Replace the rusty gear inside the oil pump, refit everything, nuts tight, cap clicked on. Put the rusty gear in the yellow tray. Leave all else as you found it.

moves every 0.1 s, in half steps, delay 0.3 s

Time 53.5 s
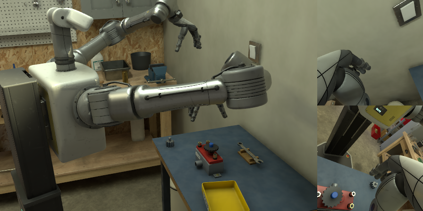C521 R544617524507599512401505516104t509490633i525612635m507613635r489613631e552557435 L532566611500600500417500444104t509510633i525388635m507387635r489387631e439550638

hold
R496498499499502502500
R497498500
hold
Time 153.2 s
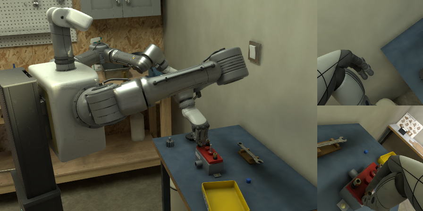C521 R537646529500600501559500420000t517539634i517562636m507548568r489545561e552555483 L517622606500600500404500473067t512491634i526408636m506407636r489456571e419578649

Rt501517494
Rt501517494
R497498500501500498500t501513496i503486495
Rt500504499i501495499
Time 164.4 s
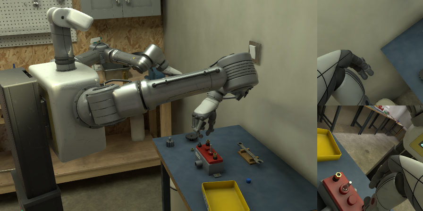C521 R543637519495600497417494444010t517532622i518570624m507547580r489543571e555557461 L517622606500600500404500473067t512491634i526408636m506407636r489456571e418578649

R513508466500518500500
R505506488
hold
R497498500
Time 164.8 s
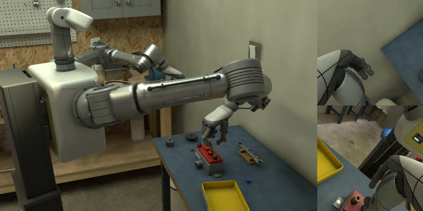C521 R548637506494600498407493465010t517532622i518570624m507547580r489543571e554556446 L517621605500600500404500473067t512491634i526408636m506407636r489456571e418578649

hold
R497500497
R497510497500504500500
R497522500500508500500
R497534500500508500500
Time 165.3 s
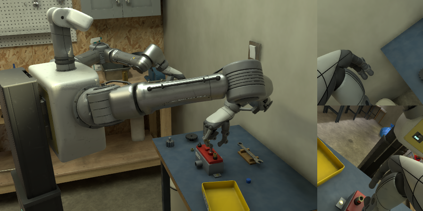C521 R549638505494600498406493466010t517532622i518570624m507547580r489543571e554556444 L517622606500600500404500473067t512491634i526408636m506407636r489456571e419578649

R497540500500508500500
R497534500
R497522500t500502500i500497500
R497510497t501505500i501494500
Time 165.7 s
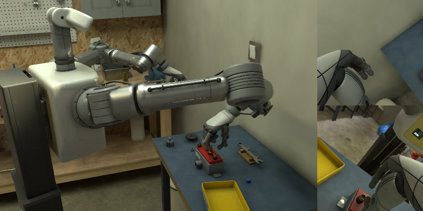C521 R548642505494600498405493470010t517532622i518570624m507547580r489543571e554559444 L517622606500600500404500473067t512491634i526408636m506407636r489456571e419578649

hold
R497498500t501505500i501494499
Rt500500499i500494500
Rt500499500i500497500
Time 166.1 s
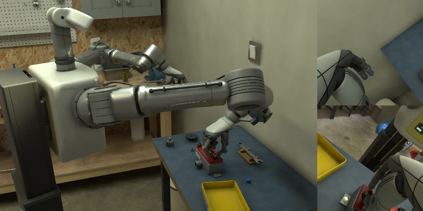C521 R548648505493600498404493472005t517535622i519566624m507547580r489543571e555562445 L517622606500600500404500473067t512491634i526408636m506407636r489456571e419578649

Rt500504499i500497498
Rt501509498i501494496m500500497r500500497
Rt501512497i502491495
R498498499500494500500t501510496m500500496r500500497
R498498499500468500500t501510496i502490495m500500497r500500497
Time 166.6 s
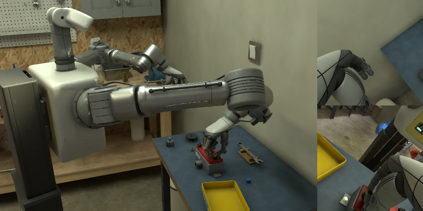C521 R548648505493600498404493472003t517536622i519562624m507547580r489543571e555562445 L517622606500600500404500473067t512491634i526408636m506407636r489456571e419578649

R496496499498440499500t501510497m500500497r500500497e505490559
R496496499498424499500t501510497m500500497r500500497
R496494499498420499500
R496494499500418500500t501510496m500500497r500501497
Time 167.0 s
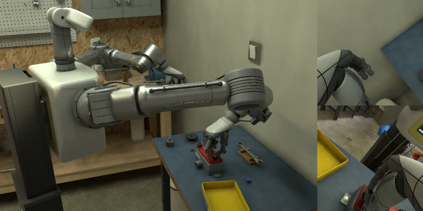C521 R548648505493600498407493464001t518538622i519562624m507547576r489543567e555562447 L517622606500600500404500473067t512491634i526408636m506407636r489456571e418578649

R497492497499424502500t501510496m500500497r500501497
R497486497497452500500t501510496m500500497
R497476500498482499500t501510496m500501497r500501498
R497460500t501510496
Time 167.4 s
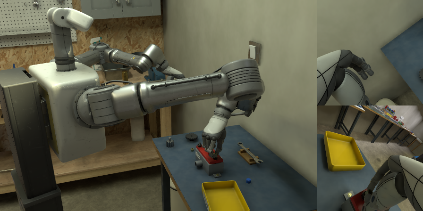C521 R548648505496600495447493416001t518538622i519562624m507547571r489544563e556558460 L517622606500600500404500473067t512491634i526408636m506407636r489456571e419578649

R495452496500504500500t501510497r500502499
R481448482500520500500t500506499e494472474
R465454467500536500500t500506499
R462470465500540500500t500499502i499502503m499499512r500497511
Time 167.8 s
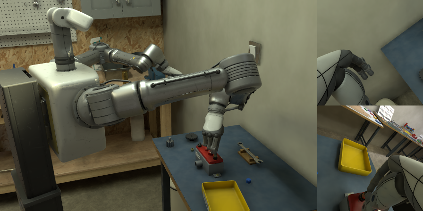C521 R548642505497600493459493409000t519543620i520555621m507548568r489545560e555554459 L517621606500600500404500473067t512491634i526408636m506407636r489456571e418578649

R477488478500524500500t500502502i499500503
R492500494t500500501i500501502
Rt501505498i501496498m500500502r500500502
R499498502500504500500t501505497i501495497m500500499r500500499
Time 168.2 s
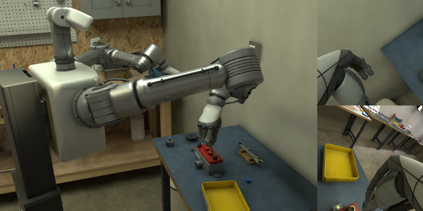C521 R543635500496600494442493419000t519544622i520557622m507547571r489545563e553550451 L517622606500600500404500473067t512491634i526408636m506407636r489456571e418578649

R502498501500514500500t500500499i500500499m500500499r500500499
R506502505500530500500t499492500i499508500m500500501r500500501
R514508512500554500500t498488500i498512500
R521510518501574498500i498510501
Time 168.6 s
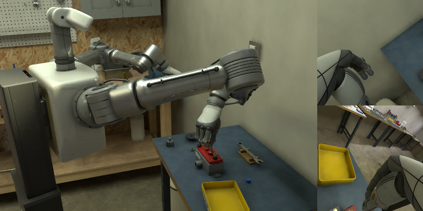C521 R542635500496600494439493421000t519544622i520557623m507547579r489543571e553551450 L517622606500600500404500473067t512491634i526408636m506407636r489456571e419578649

R523512519503584500500
R521512518502578501500e499518467
R515508513502558501500
R508504509501536498500
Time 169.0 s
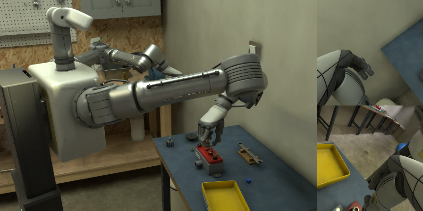C521 R546636503494600496411493454008t517533622i518568624m507547580r489543571e554555444 L517622606500600500404500473067t512491634i526408636m506407636r489456571e419578649

R502500504501516498500
hold
R497498500
hold
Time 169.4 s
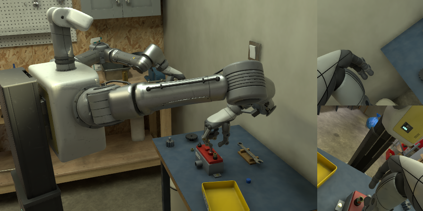C521 R549638505493600499401493489009t517532622i518569624m507547580r489543571e553556440 L517622606500600500404500473067t512491634i526408636m506407636r489456571e418578649

hold
R497510497500498500500
R497522497500496500500
R497534497500494500500
R498538499501494498500
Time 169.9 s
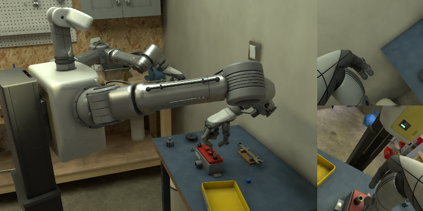C521 R549639505493600499401493489009t517532622i518569624m507547580r489543571e553557439 L517622606500600500404500473067t512491634i526408636m506407636r489456571e419578649

R498534499
R497522500500498500500t500501500i500498500
R496510499t501504500i501495500
Ri501495500
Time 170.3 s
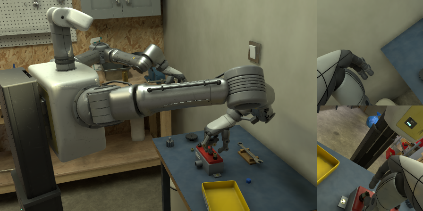C521 R549646505493600499401493486009t517532622i518569624m507547580r489543571e554560441 L517622606500600500404500473067t512491634i526408636m506407636r489456571e419578649

Rt501504500i501495500
Rt500504500i500495500
Rt500499500i500495500
Rt500502499i500497498
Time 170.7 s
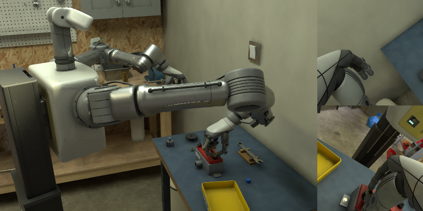C521 R548648505493600499401493485003t517536622i519564624m507547580r489543571e554561442 L517622606500600500404500473067t512491634i526408636m506407636r489456571e419578649

Rt500507498i501493496m500500498r500500497
Rt501512496i502490494m500500496
Rt501512496i502489494r500500497
Rt501511496i502488494m500500497r500500497
Rt501511496m500500497r500500497
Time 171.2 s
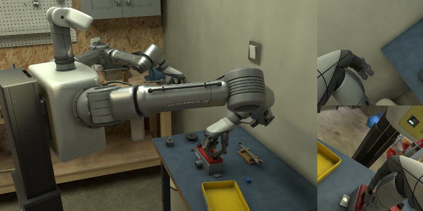C521 R548648505493600499401493485001t517537622i519562624m507547579r489543570e554561442 L517622606500600500404500473067t512491634i526408636m506407636r489456571e419578649

Rt501511496m500500497r500500497
Rt501511496m500500497r500501497
Rt500511496m500500497r500501497
Rt500511496m500500497r500501497
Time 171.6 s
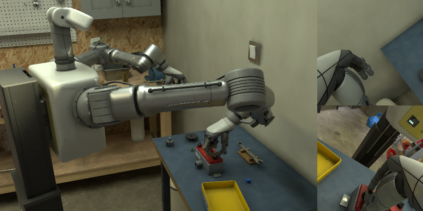C521 R548648505493600499401493485000t518538622i519562624m507547574r489544566e554561442 L517622606500600500404500473067t512491634i526408636m506407636r489456571e419578649

Rt500511496m500500497
R499498502500518500500t500511496m500501498r500501498
R500498500500550500500t500511496m500501498
R500498500500556500500t500511497m500501499r500502499
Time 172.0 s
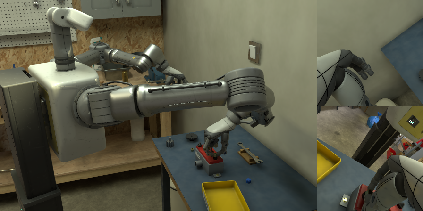C521 R548648505493600499401493485000t518538622i519562624m507547570r489545562e554561442 L517622606500600500404500473067t512491634i526408636m506407636r489456571e419578649

R498496499503532500500t500511497i502489495m500501499
R498498499503492500500t500511496
R497498500500454500500t500511496e511498549
R496496502498432499500t500511496
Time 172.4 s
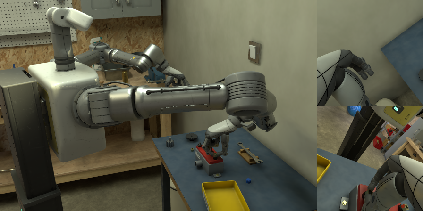C521 R548648505493600500401493514001t518538622i519561623m507548568r489546560e553562435 L517621605500600500404500473067t512491634i526408636m506407636r489456571e419578649

R496496502498426499500t500511496
R497496500500424500500t500511496i502489494
R497496500500422500500t500511496
R497496500498422499500t500511496e503484568
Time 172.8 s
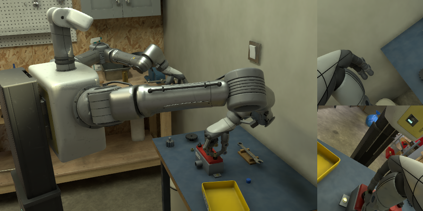C521 R548648505493600499404493474001t518538622i519562624m507549568r489547560e555561444 L517622606500600500404500473067t512491634i526408636m506407636r489456571e419578649

R497494500498422499500t500511496
R497494500498422499500t500511496
R497494500498424499500t500511495
R496496499498424499500t500511496
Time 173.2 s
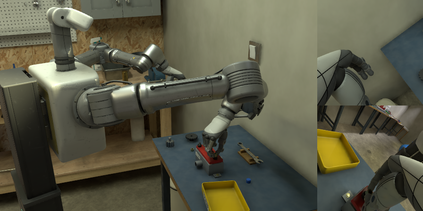C521 R548648505495600496431493428001t518538622i519562624m507549568r489547560e556559456 L517622606500600500404500473067t512491634i526408636m506407636r489456571e419578649

R497498497498424499500t500511496
R498492499498440499500t500511496
R498484499498468499500t500511496
R497470500t500511496
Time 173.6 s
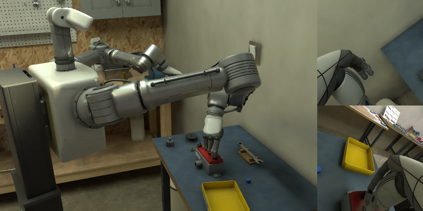C521 R548647505498600494479493403001t518538622i519562624m507549568r489547560e555555463 L517622606500600500404500473067t512491634i526408636m506407636r489456571e419578649

R494454498t500511496e493470496
R487446491500512500500t500511496
R476448479500534500500t500511496
R466464469500552500500t500511496
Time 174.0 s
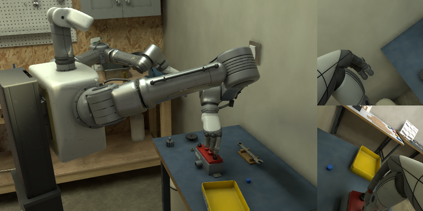C521 R548642505499600493492493401001t518538622i519562624m507549568r489547560e554550464 L518622606500600500404500473067t512491634i526408636m506407636r489456571e418578649

R462484465500562500500t500511496
R460498464502566501500t500511496
R459502462502566501500t500511496e496508439
R457504461499566502500t499511496
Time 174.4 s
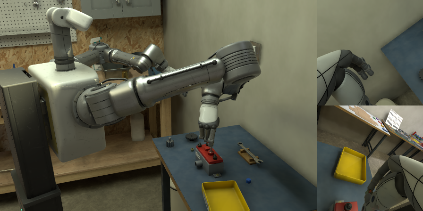C521 R543634501498600494467493406001t518538622i519562624m507549568r489547560e553547457 L517622606500600500404500473067t512491634i526408636m506407636r489456571e418578649

R456510462499566502500t499511496
R457528464502564501500t499511496
R462552465502562501500t499511496
R469576471502548501500t499511496
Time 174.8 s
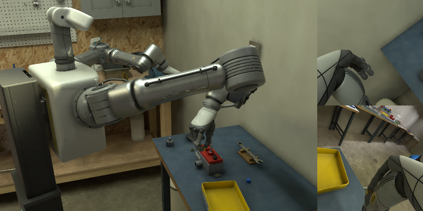C521 R533635493495600495424493435001t518538622i519562624m507549568r489547560e551549440 L517622606500600500404500473067t512491634i526408636m506407636r489456571e418578649

R482596484502528501500t499511496e510550495
R493600496t499511496e517552520
R497592500t499511496e517550530
R498570499500500500500t499511496
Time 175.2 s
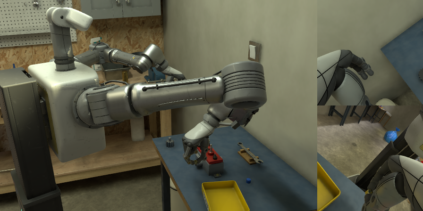C521 R527650487494600498407493464001t518538622i519562624m507549568r489547560e551557431 L517621605500600500404500473067t512491634i526408636m506407636r489456571e418578649

R497544497t499511496
R496520499t499511496
R496508499t499511496
Rt499511496
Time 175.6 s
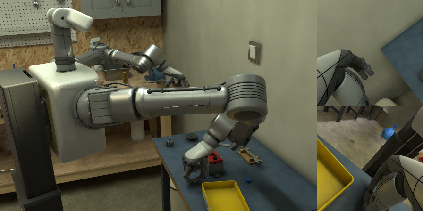C521 R528665487493600497407493464001t518538622i519562624m507549568r489547560e554565436 L518622606500600500404500473067t512491634i526408636m506407636r489456571e419578649

Rt499511496i502489495
Rt499511496
Rt500506499i501494498
Rt500500501i500499500
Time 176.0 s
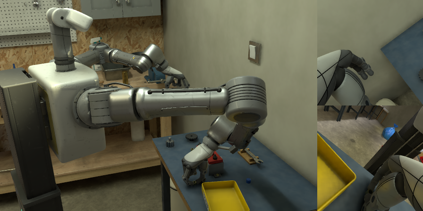C521 R527667487493600498407493464001t518538622i519561623m507549568r489547560e554566436 L517622606500600500404500473067t512491634i526408636m506407636r489456571e419578649

Rt500499500i500501500
hold
Rt500499500i500501500
Rt500499500i500501500
R498492499500502500500t499495500i499505500
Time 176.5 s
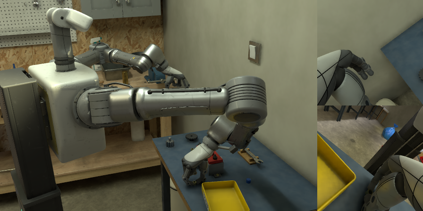C521 R527666487493600498407493464003t517537622i519562624m507549568r489547560e554566436 L517622606500600500404500473067t512491634i526408636m506407636r489456571e419578649

R498480499t499494500i499505500
R498456499t499496500i499504500m500499502r500499502
R497428500t500500501m500499506r500498505
R499404504500502500500i500501500m500499506r500499506
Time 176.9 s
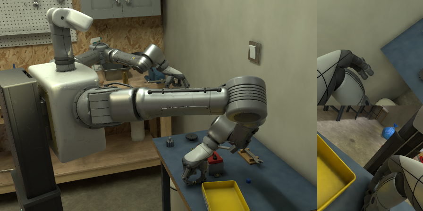C521 R527666487493600498407493465008t517534621i518566623m507549568r489547560e554566436 L517622606500600500404500473067t512491634i526408636m506407636r489456571e419578649

R502394513500508500500m500500507r500499506
R513404532500520500500m500500506r500499505e488456492
R525426560500540500500m500500505r500498504
R534454587499554502500
